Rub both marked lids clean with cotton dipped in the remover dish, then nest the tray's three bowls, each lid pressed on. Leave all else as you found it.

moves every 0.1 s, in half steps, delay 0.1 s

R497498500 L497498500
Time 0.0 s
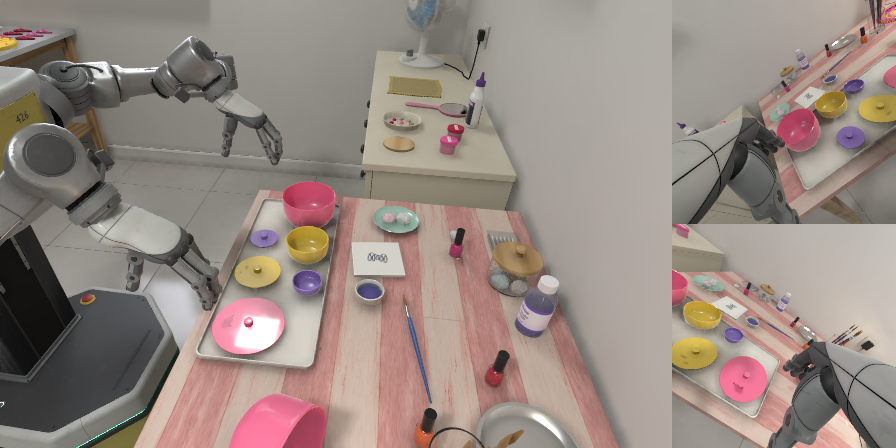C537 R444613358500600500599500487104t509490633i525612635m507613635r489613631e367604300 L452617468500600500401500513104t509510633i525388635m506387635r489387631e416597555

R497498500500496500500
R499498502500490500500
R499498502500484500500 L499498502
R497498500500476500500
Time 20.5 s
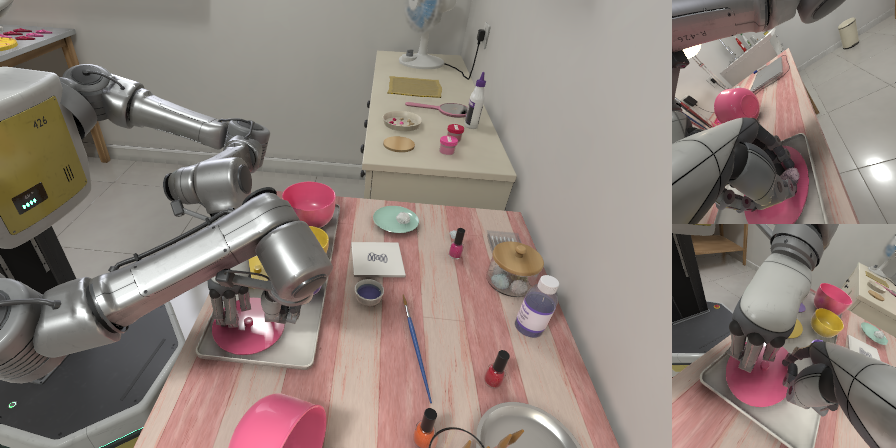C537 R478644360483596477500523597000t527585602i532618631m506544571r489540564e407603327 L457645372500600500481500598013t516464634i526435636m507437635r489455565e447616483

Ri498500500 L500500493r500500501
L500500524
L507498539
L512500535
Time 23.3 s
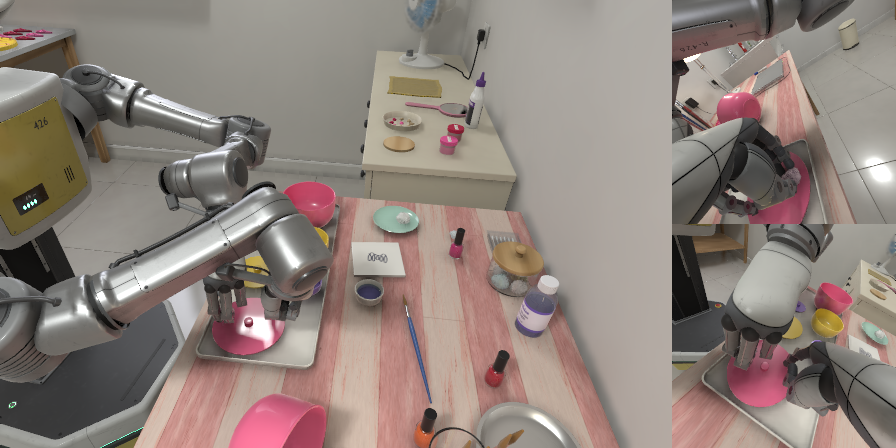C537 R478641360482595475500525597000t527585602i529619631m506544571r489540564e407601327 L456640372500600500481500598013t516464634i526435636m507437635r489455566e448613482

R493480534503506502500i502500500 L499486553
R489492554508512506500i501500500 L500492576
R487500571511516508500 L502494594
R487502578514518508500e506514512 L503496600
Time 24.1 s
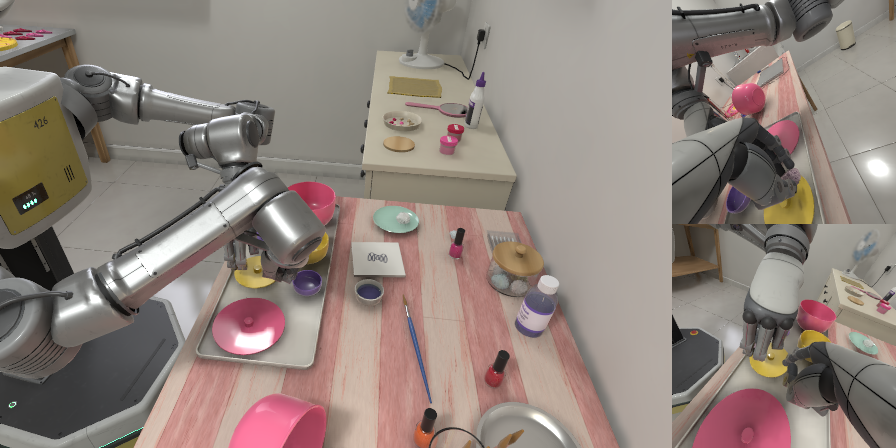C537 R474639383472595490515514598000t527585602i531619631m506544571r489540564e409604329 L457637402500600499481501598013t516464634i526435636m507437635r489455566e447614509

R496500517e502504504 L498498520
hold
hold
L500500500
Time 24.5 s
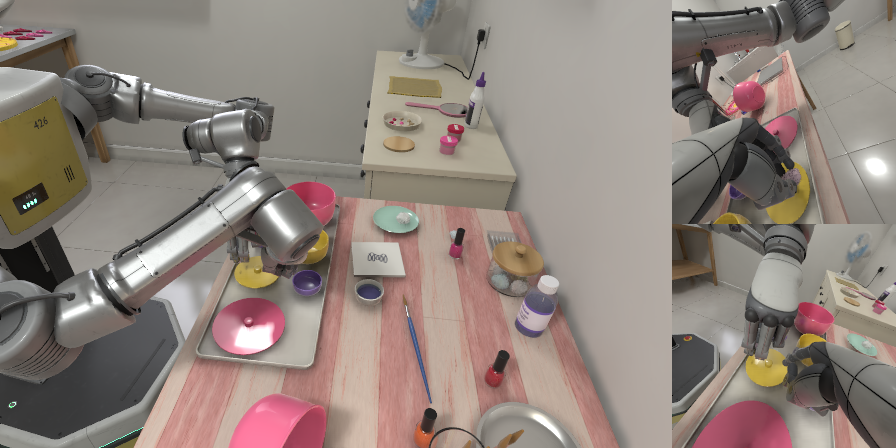C537 R473639386471595493518513598000t527585602i531619631m506544571r489540564e409605330 L457637406500600500481500598013t516464634i526435636m507437635r489455566e446614514

hold
hold
hold
hold
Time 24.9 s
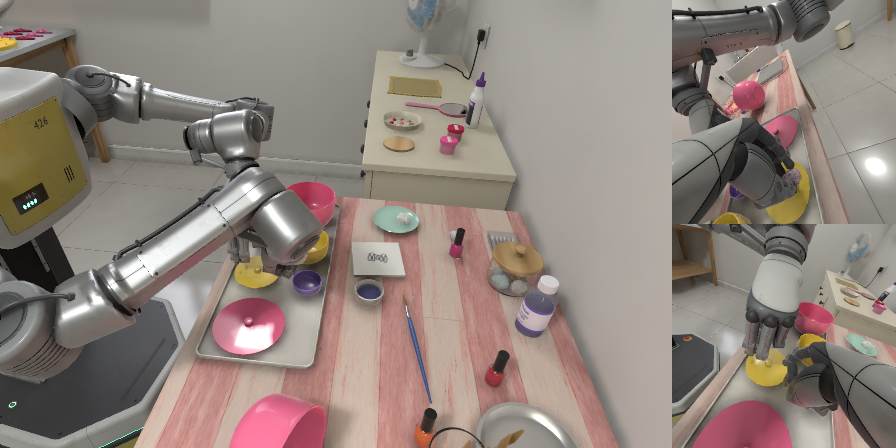C537 R473639386471596493518512598000t527585602i531619631m506544571r489540564e408605330 L457637406500600500481500598013t516464634i526435636m507437635r489455566e446614514

hold
hold
hold
hold
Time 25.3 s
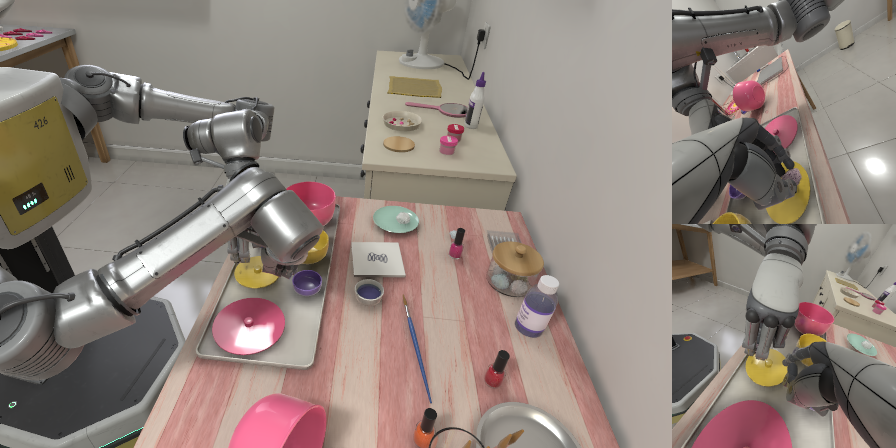C537 R473639386471596493518512598000t527585602i531619631m506544571r489540564e408605330 L457637406500600500481500598013t516464634i526435636m507437635r489455566e446614514

hold
hold
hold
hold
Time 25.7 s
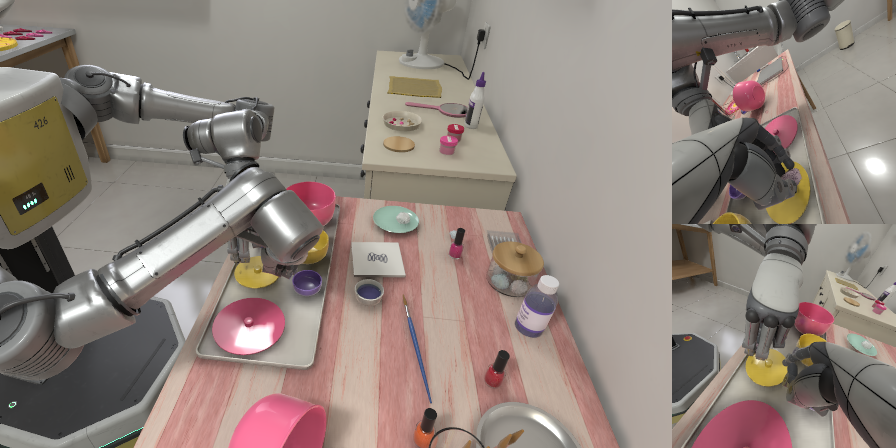C537 R473639386471596493518512598000t527585602i531619631m506544571r489540564e408605330 L457637406500600500481500598013t516464634i526435636m507437635r489455566e446614514

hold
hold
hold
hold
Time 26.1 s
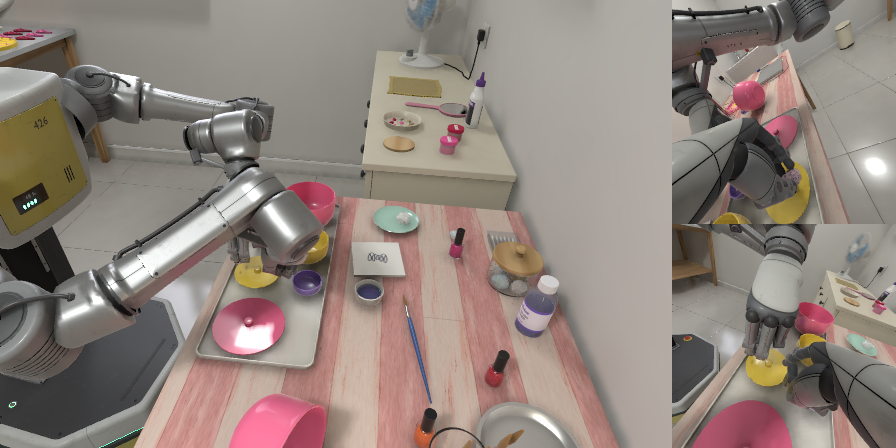C537 R473639386471596493518512598000t527585602i531619631m506544571r489540564e408605330 L457637406500600500481500598012t516464634i526435636m507437635r489455566e446614514

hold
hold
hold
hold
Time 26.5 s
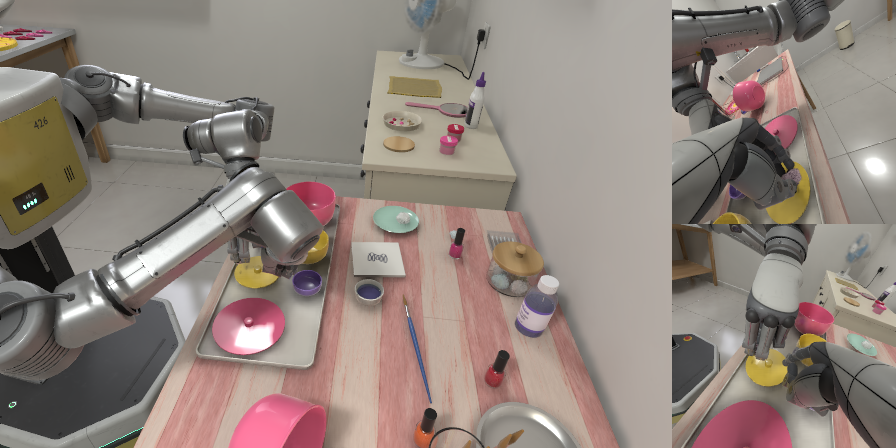C537 R473639386471596493518512598000t527585602i531619631m506544571r489540564e408605330 L457637406500600500481500598012t516464634i526435636m507437635r489455566e446614514

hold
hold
R497512500 L497510500
R497524500 L497522500
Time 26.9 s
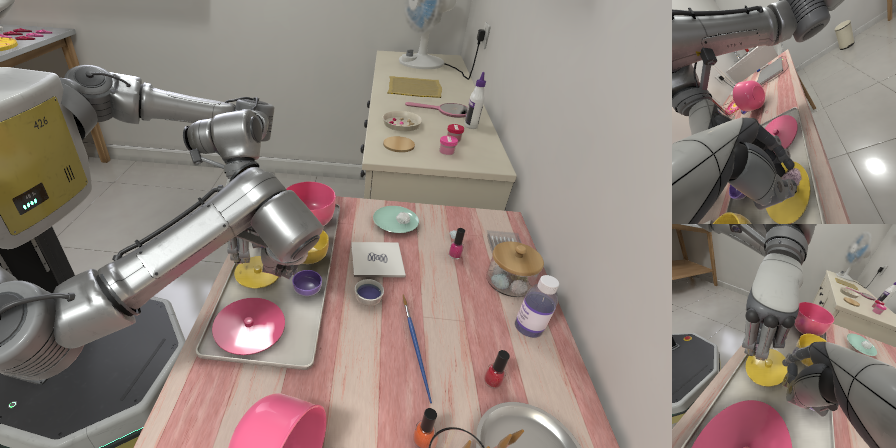C537 R473640386471596493518512598000t527585602i531619631m506544571r489540564e408605330 L457637406500600500481500598012t516464634i526435636m507437635r489455566e446614514

R497528500 L499526502
R498524499 L499522502
R498522499500500500500 L497520500
R499518502 L498516496
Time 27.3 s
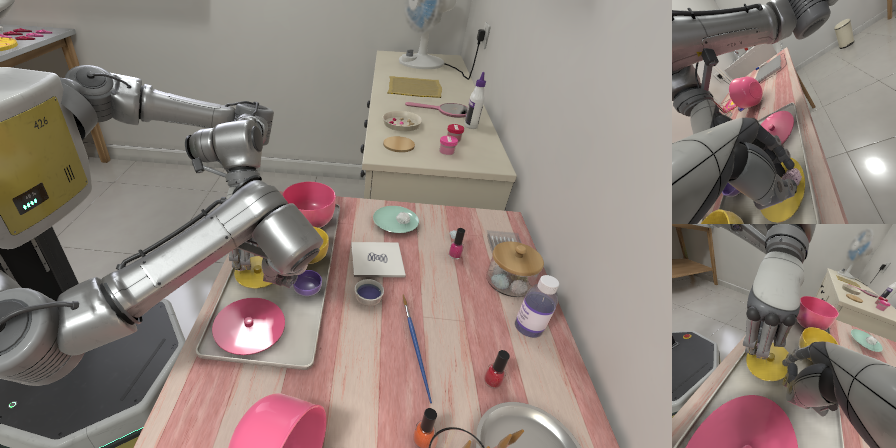C537 R473646386471595493517512598000t527585602i531619631m506544571r489540564e408609330 L457643406500600500481500598012t516464634i526435636m507437635r489455566e445617515

R497512500 L501510484
L504506476
L502502494
L498500520
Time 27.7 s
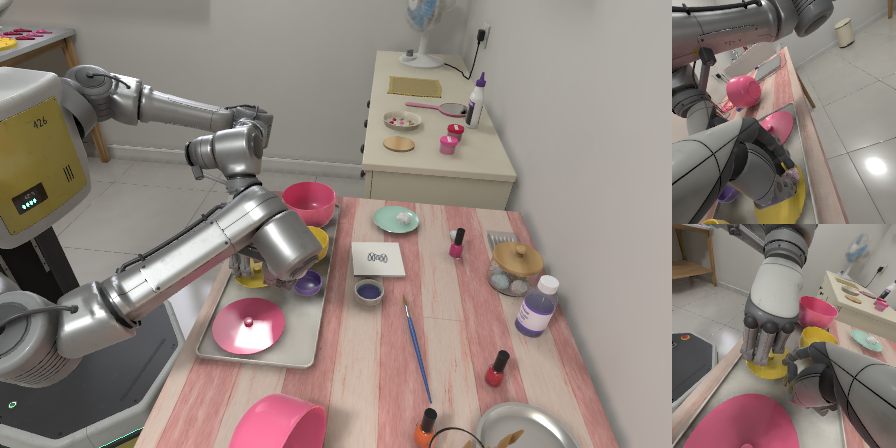C537 R473646386471596495518510598000t527585602i532619631m506544571r489540564e408610330 L458644403500600500481500598012t516464634i526435636m507437635r489455566e446618512

Ri498499501 L500500539
L502500538
Ri497497501 L502500511
L499500480
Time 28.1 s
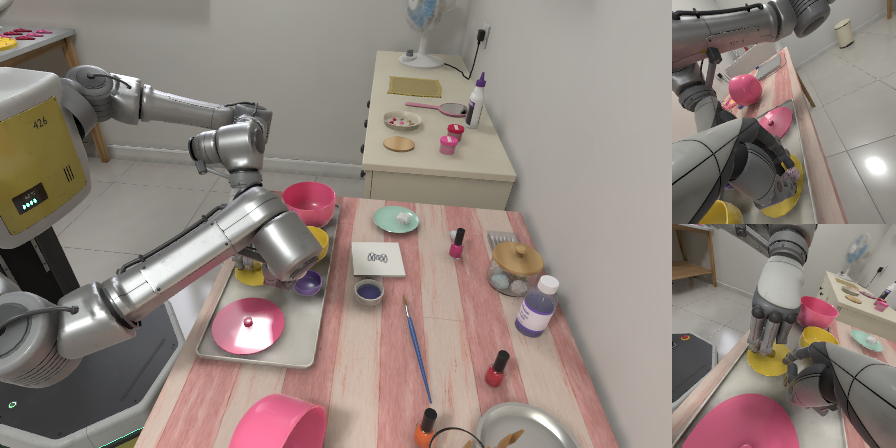C537 R473647386471596495518510598000t527585602i533622630m506544571r489540564e408610330 L458644409500600499481500598012t516464634i526435636m507437635r489455566e444618517

R498506499 L498502464
Ri496495502 L500500468
L500500493
Ri496494502 L498500520
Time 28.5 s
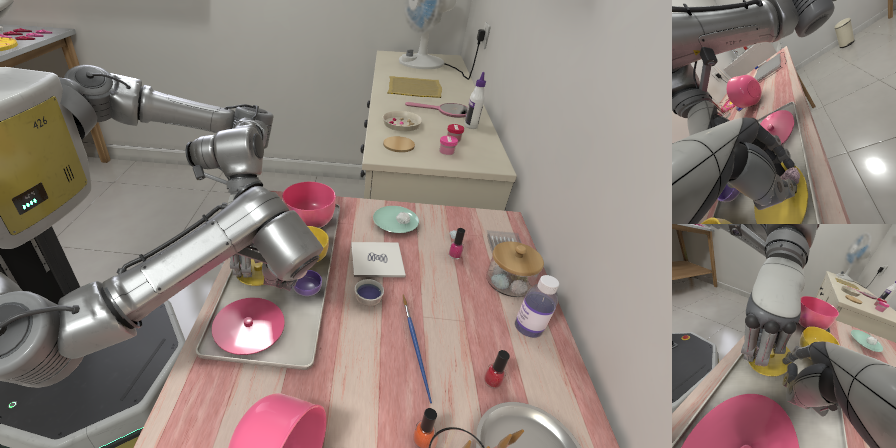C537 R473647386471596495517510598000t527585602i533621630m506544571r489540564e408610330 L458644403500600500481500598012t516464634i526435636m507437635r489455566e446618512

Ri495493503 L498500538
L501500537
Ri495492503 L499500509
L497502481
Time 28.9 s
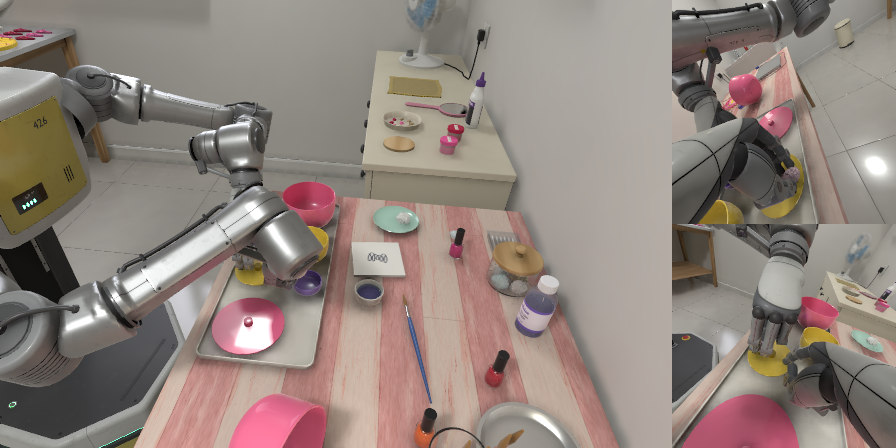C537 R473647386471596495517510598000t527585602i532621630m506544571r489540564e408610330 L458644409500600500481500598012t516464634i526435636m507437635r489455566e444618517

Ri495492503 L500502466
Ri495492503 L503500468
Ri495491503 L500500493
L496500519
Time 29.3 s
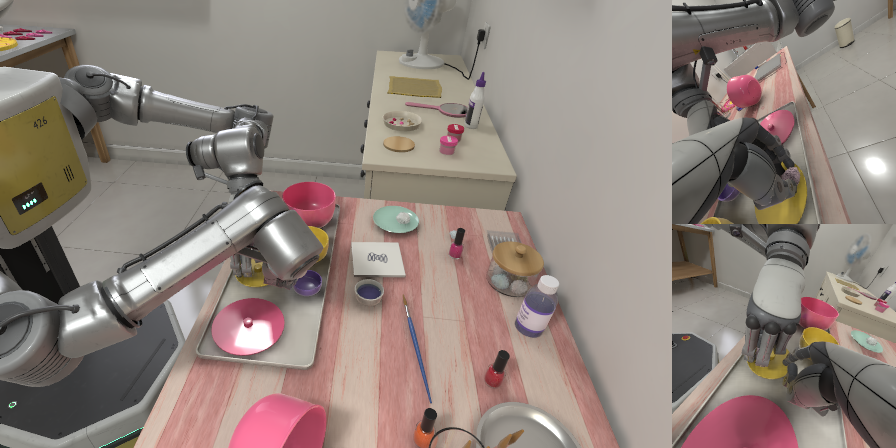C537 R473646386471596495517510598000t527585602i531620631m506544571r489540564e408610330 L458644403500600500481500598012t516464634i526435636m507437635r489455566e446618512

L496500537
L501500537
L499500512
L497500481
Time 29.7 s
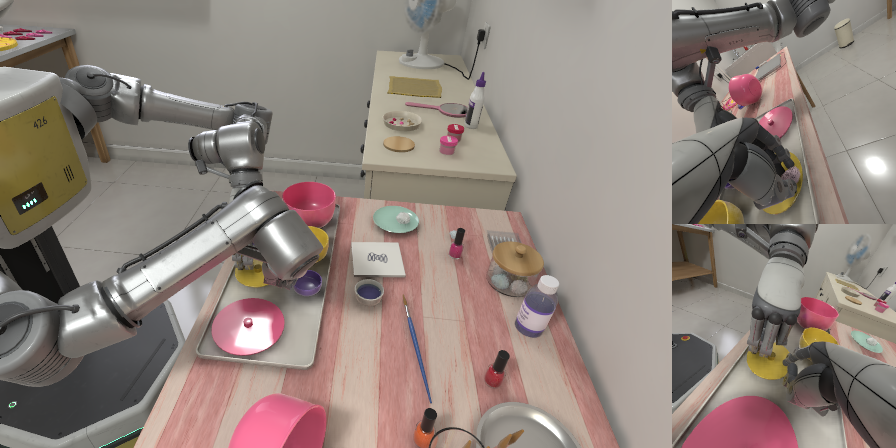C537 R473646386471596496517510598000t527585602i531619631m506544571r489540564e408610330 L458644409500600500481500598012t516464634i526434636m507437635r489455566e444618517

Ri496492503 L498502462
L501502467
L497500493
L495500521
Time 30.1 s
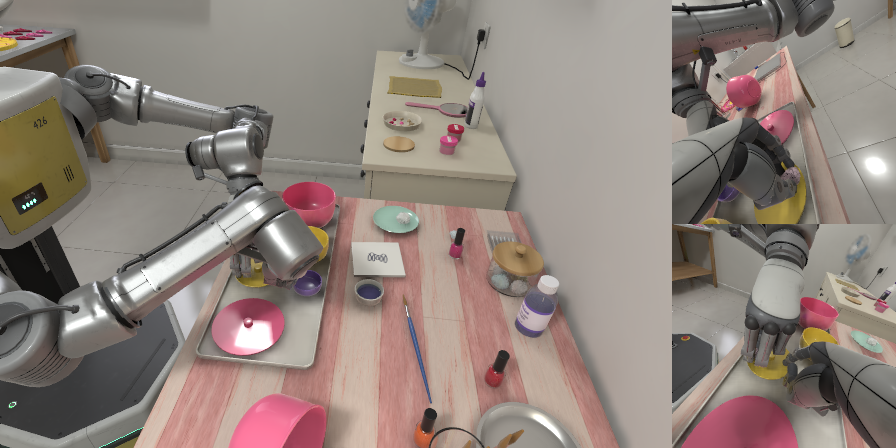C537 R473646386471596496517510598000t527585602i531619631m506544571r489540564e408610330 L458645403500600500481500598012t516464634i526435636m507437635r489455566e446618512

Ri496491503 L498500538
L504500537
R498506499 L500500510
R498502496 L494500484
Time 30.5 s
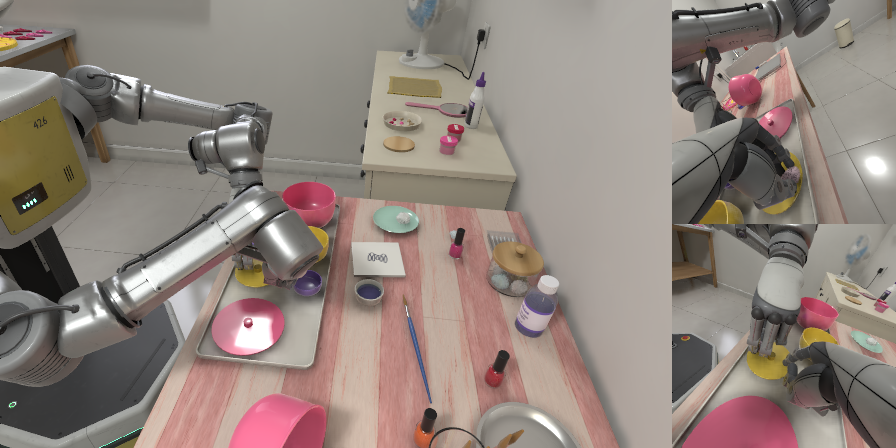C537 R473646386471596496517510598000t527585602i531619631m506544571r489540564e408610330 L458644409500600500481500598012t516464634i526434636m507437635r489455566e444619517

R498498496i497491502 L493494478
R498496496 L497486490
R498492499 L497480498
R497488500 L499474502
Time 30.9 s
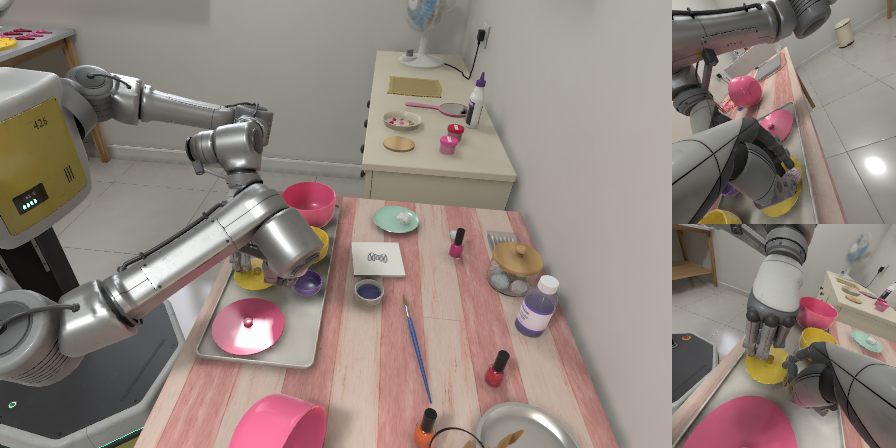C537 R474646386471596494517511598000t527585602i529613632m506544571r489540564e408609330 L457643406500600500481500598012t516464634i526435636m507437635r489455566e445618515

R497488500i500501500 L505472506
Ri502506499 L515472513
Ri503507498 L534472524
Ri502505498 L554472535
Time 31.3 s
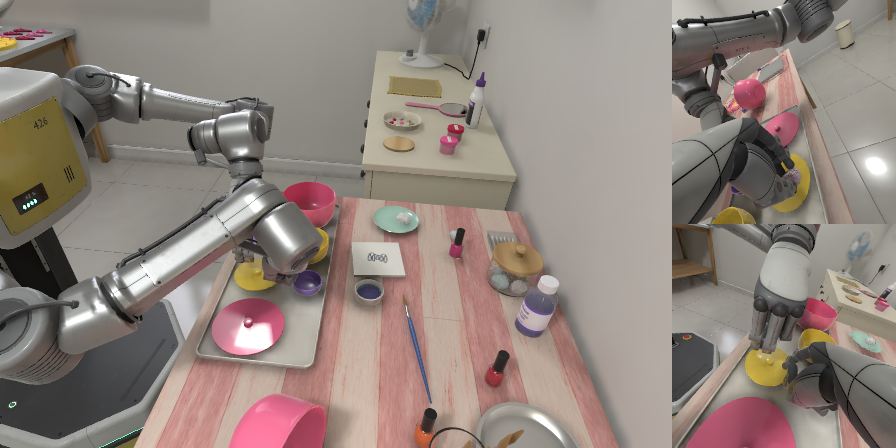C537 R473644386471595493517512598000t527585602i529615632m506544571r489540564e408608330 L460637407500600500481500598012t516464634i526435636m507437635r489455566e446614515

R497492500i501503499 L569470544
R498484499 L578466549
R498478496 L580466553
R495478494502500497500 L581470555501500498500
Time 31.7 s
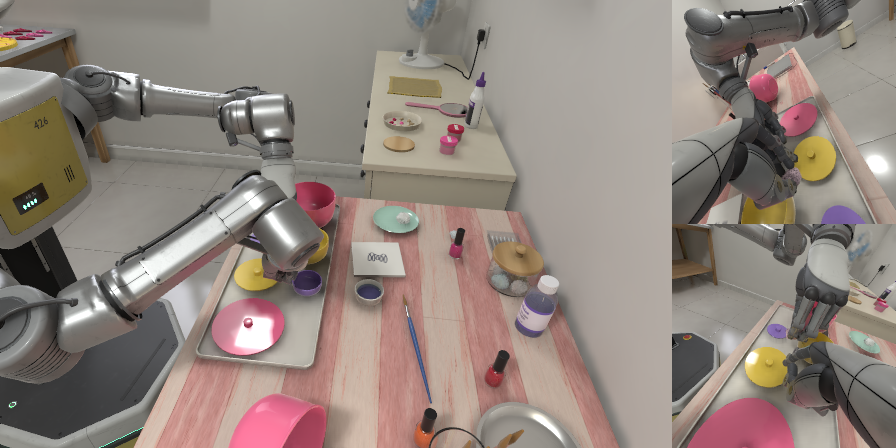C537 R474642386471595493518512598000t527585602i531619631m506544571r489540564e408608330 L475631417500600500481500598012t516464634i526435636m507437635r489455566e446609520

R492480490503500492500 L584476554
R490480483502500490500 L585484552
R490478476502498487500 L584492554
R490478473503498485500 L586498555
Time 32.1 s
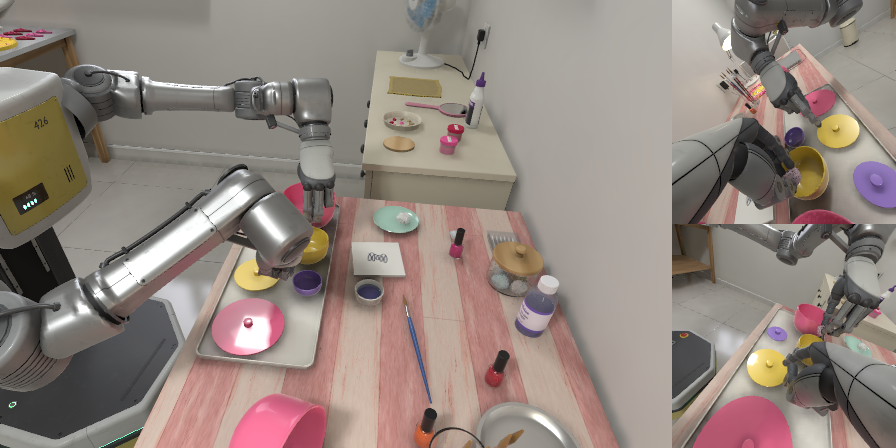C537 R472638383477597494518510598000t527585602i531619631m506544571r489540564e406607326 L493627428500600500481500598012t516464634i526435636m507437635r489455566e446604523

R490478473503500485500 L584504554
R490478473505500486500 L584510554
R490478473505498486500 L583518553
R490480476505498486500 L583524553
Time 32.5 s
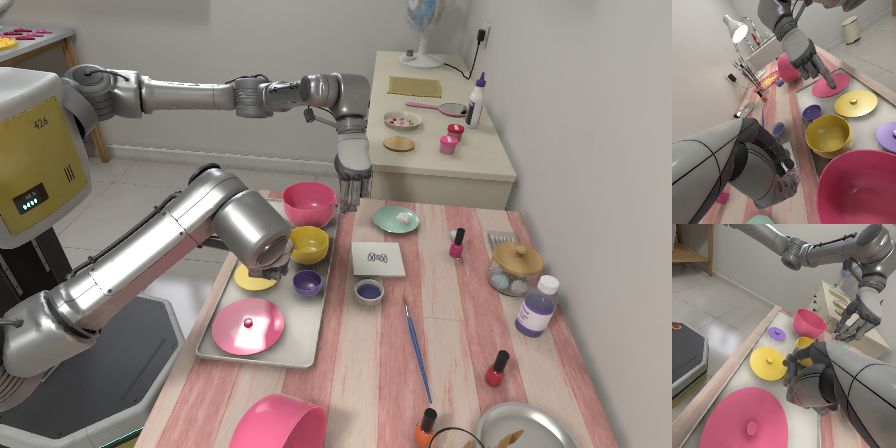C537 R471634378486599496518506598000t527585602i531619631m506544571r489540564e401607319 L509628438499600500481500598012t516464634i526435636m507437635r489455566e447602521

R491484479504500488500 L579528551
R493486483502500490500 L574528547
R493486485501500491500 L563526542
R494488488502500494500 L554522535
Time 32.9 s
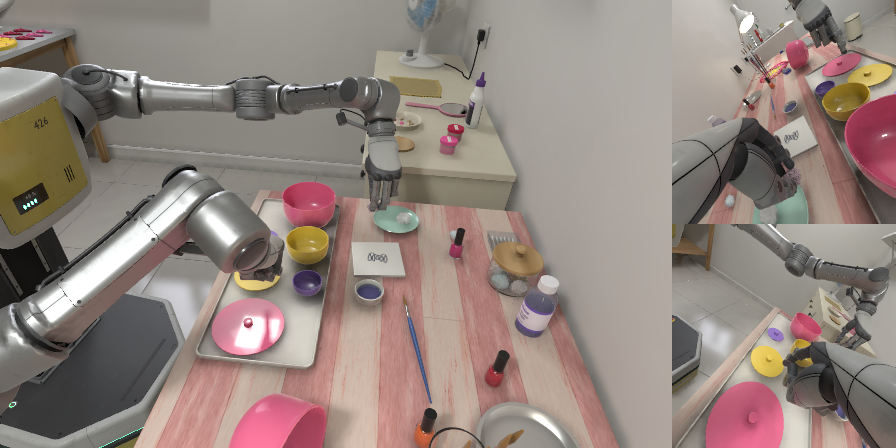C537 R470631373497600499518502598000t527585602i531619631m506544571r489540564e396607314 L529635450499600500481500598012t516464634i526435636m507437635r489455566e449600513

R494492491501498496500 L537516524
R495494494501498496500 L524510514
L510502507
R498496499 L500498503
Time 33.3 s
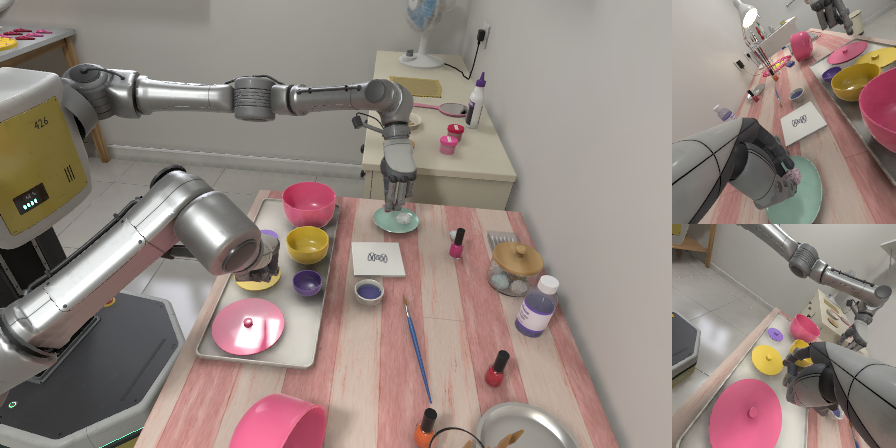C537 R470629371500600500517500599000t527585602i531619631m506544571r489540564e394607312 L537638455500600500481500598012t516464634i526435636m507437635r489455566e451595502

hold
hold
hold
hold
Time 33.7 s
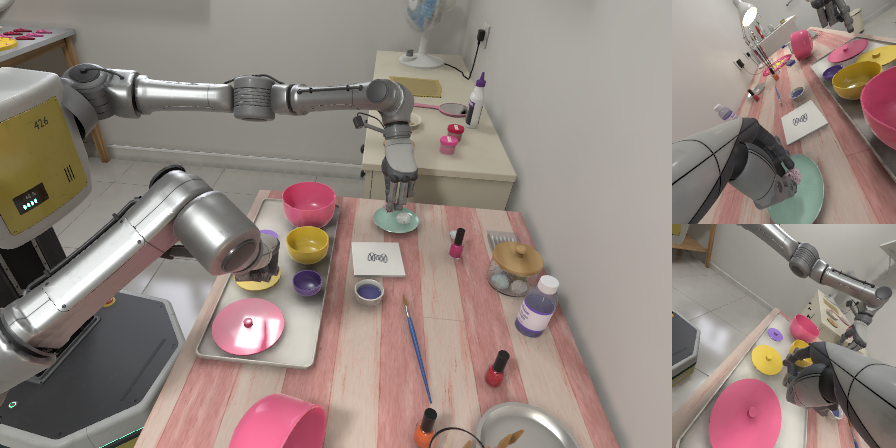C537 R470629371500600500517500599000t527585602i531619631m506544571r489540564e394607312 L537638455500600500481500598012t516464634i526435636m507437635r489455566e451595500

R497498500 L492498501
L490498500
hold
L493498500
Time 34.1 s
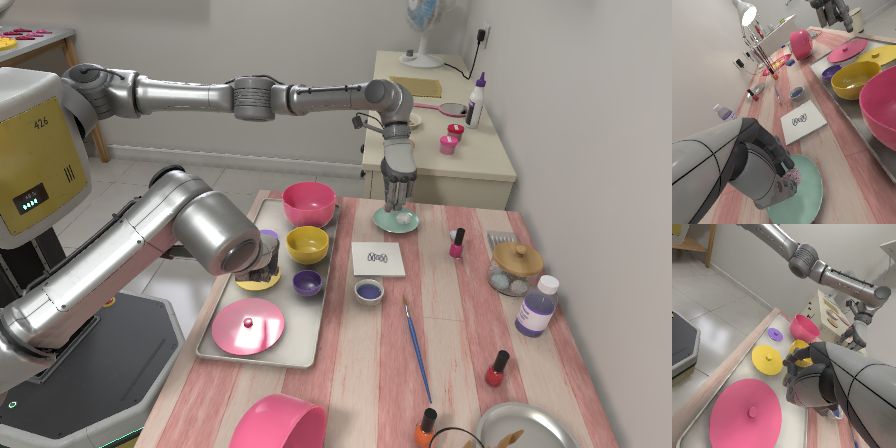C537 R470629371500600500517500599000t527585602i531619631m506544571r489540564e394607312 L536638455500600500481500598012t516464634i526435636m507437635r489455566e451595502

hold
hold
hold
hold
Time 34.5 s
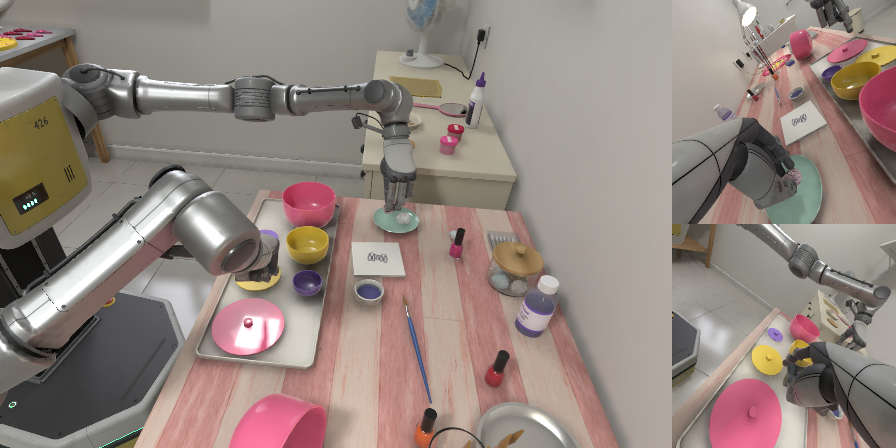C537 R470629371500600500517500599000t527585602i531619631m506544571r489540564e394607312 L536638455500600500481500598012t516464634i526435636m507437635r489455566e451596502

hold
hold
hold
hold
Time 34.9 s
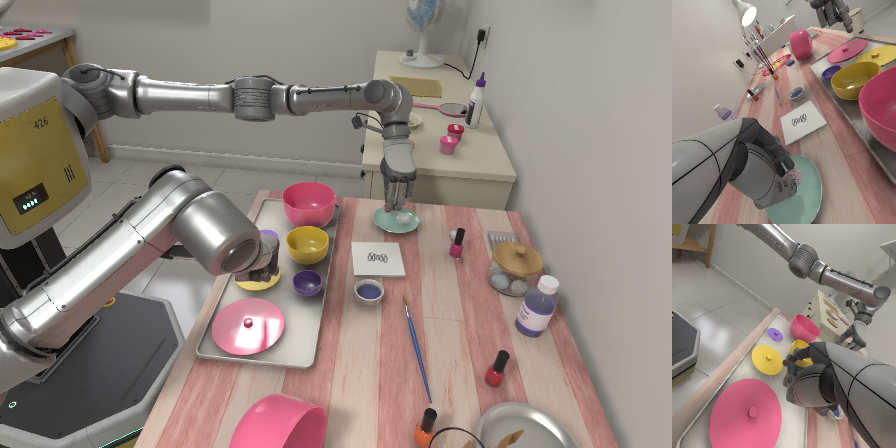C537 R470629371500600500517500599000t527585602i531619631m506544571r489540564e394607312 L536638455500600500481500598012t516464634i526435636m507437635r489455566e451596502

hold
Rt498493509i498499501
Rt492470527i493497502m501500502r500501501
Rt488443533i490494503m501501504r500502504
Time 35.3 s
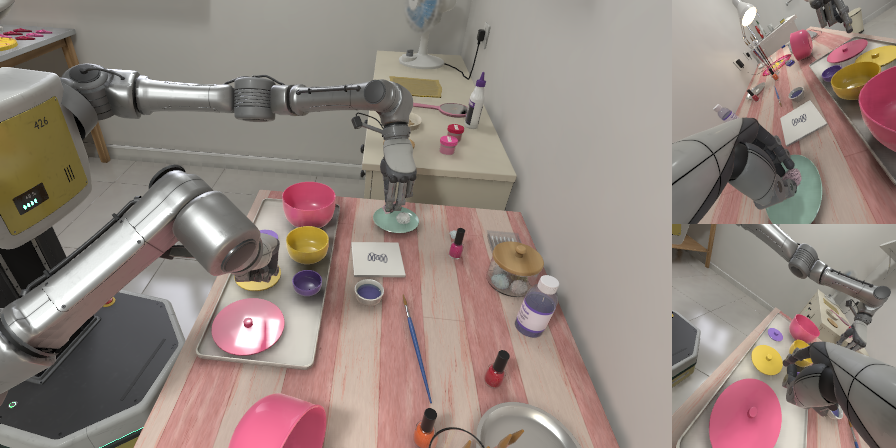C537 R470629371500600500517500599000t526582607i529618632m506544570r489540564e394607312 L536638455500600500481500598012t516464634i526435636m507437635r489455566e451596502

Rt486425523m501503507r500502506
Rt490441508i493496501m501502506r500502506
Rt494464499m500502505
Rt497481496i497499500m500501503
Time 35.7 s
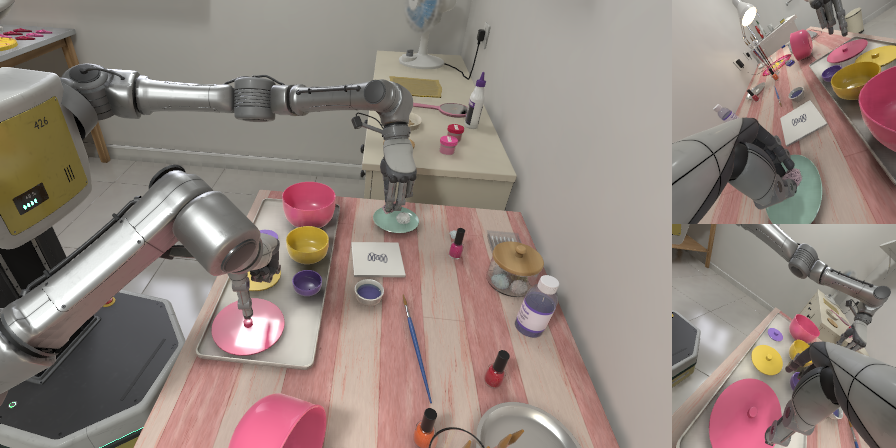C537 R470629371500600500517500599058t511505636i518612634m507546578r489543570e394607312 L536638455500600500481500598012t516464634i526435636m507437635r489455566e451596502

Rt499489497
Rt499493498
hold
R498498503500502500500t501505500i500492501 L494504501
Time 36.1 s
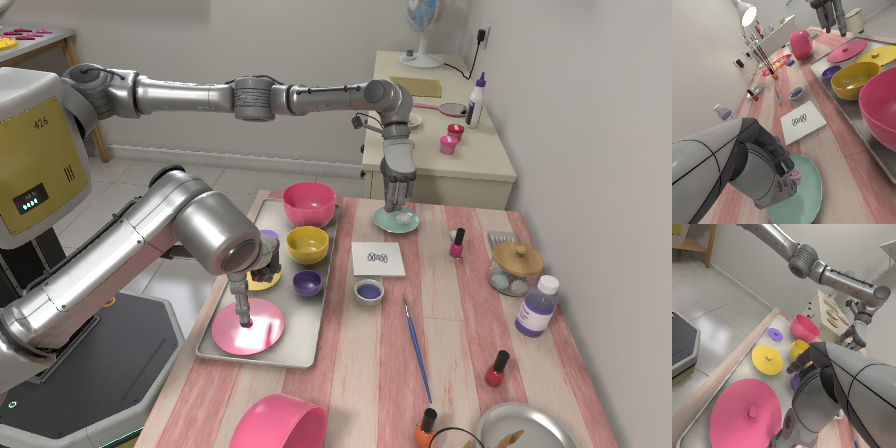C537 R470629371500600500517500599073t509490633i517612634m507547580r489543571e394607312 L536638455500600500481500598012t516464634i526435636m507437635r489455566e451596502

R496500512t501509501i499489501 L497520500
R496502524500504500500t502511501i500488501 L497534500t500496499
R494504533500506500500t502510500i500490499e507502507 L496536499
R495504538500508500500t502511498i500489496e507502507 L496528499t500497499i500501499m500501499
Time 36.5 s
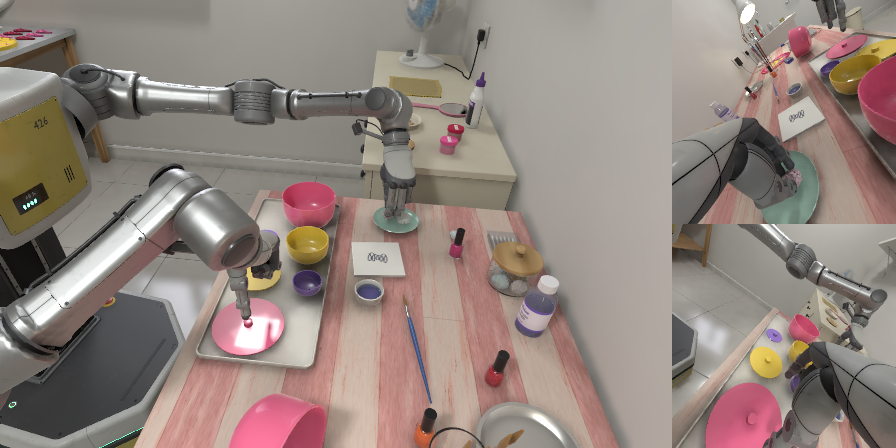C537 R469630374500600500519500598056t510500634i516599635m507547580r489543571e394607312 L537643455500600500481500598012t516464634i526435635m507437635r489455566e451597501

R495504545501508498500t502510495i500489492 Lt499502500i500497500m500496500r500501502
R493506551501510498500t502510492i500490490 Lt499508500i500491500m500490500r500501504
R493508559500510500500t502509490i500491492 Lt498510500i500489500m500488500r500501505
R491508565500512500500t502509493i500491496 L494498501t499508500i500491500m500490500
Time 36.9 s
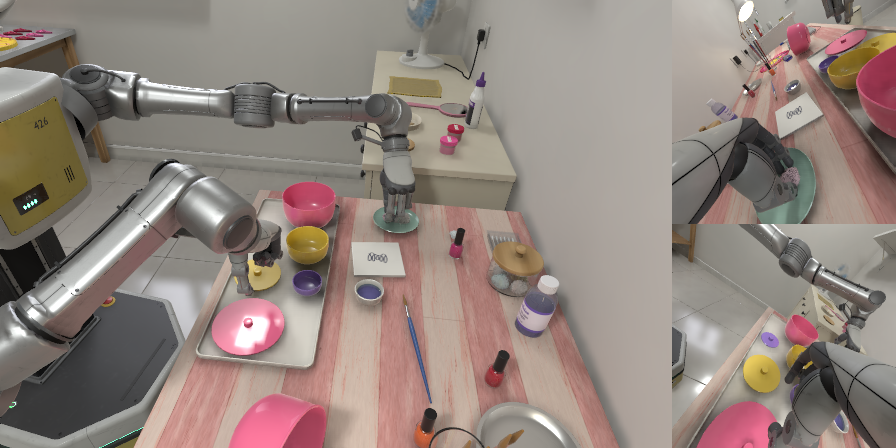C537 R469631384500600500526500597035t513515628i517584626m507547580r489543571e395608314 L537646455500600500481500598024t515470634i526429635m507430635r489456569e451599501

R490508566500512500500t502509496i501490499 Lt499506500i500495500
R490508566501512498500t501508499i500495500 L494494501t500502500i500499500m500499500
R491510565501512498500i501495500
R493510566503512500500t500504500 L493488503t500501500i500499500m500499500
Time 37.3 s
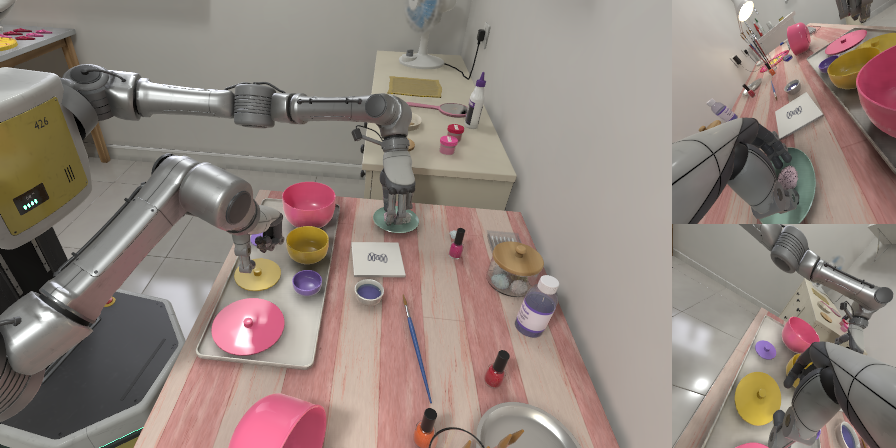C537 R467633398500600500534500594020t515525622i517574623m507547580r489543571e399611318 L537646455500600500481500598037t514476634i526423635m507423635r489457571e451599501

R493510566502512501500t500504500i500498500 L492474504
R492508568500512500500t499499500i500496500m500500499r500500499 L488458514
R490508566500512500500t500500501i500500501m500500501r500500501 L477448533e496488548
R491508565501512498500t500501500i500499500m500500501 L465446556e491488579
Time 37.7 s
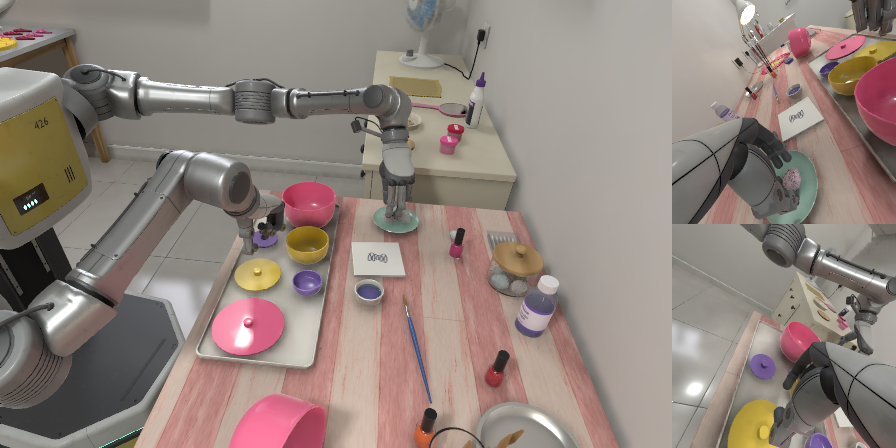C537 R466635410499600500542500591015t516528622i518572623m507547580r489543571e403613325 L536641456500600500481500598039t514477634i526422635m507422635r489457572e450598504

R491508562501510498500t501503500i500501500r500500501 L456448577499500502500
R493508556501510498500 L454448587
R494508547500510500500 L452446589
R494510537500508500500 L453450584
